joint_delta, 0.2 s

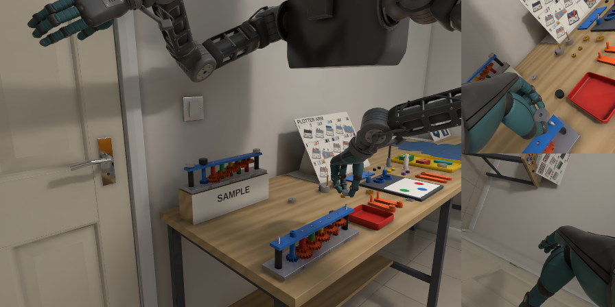R joints 63 11 -46 79 0 -80 -29, 745 -135 534, 53 -72 -44, 75 64 -15, 96, tips 15 -12 123, 21 106 124, 4 106 125, -13 107 122. L joints 14 66 -80 133 55 -42 -50, 125 128 133, 0 0 -100, 34 94 0, 21, tips 16 -29 124, 24 -66 125, 6 -64 125, -10 -43 56. Torso joints 634. Base. Camera 923 579 451, -62 -75 -23, -77 64 -2

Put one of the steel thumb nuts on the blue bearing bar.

L496486494472501512486485t501493499i499505499m500501499r500500500 B500500500
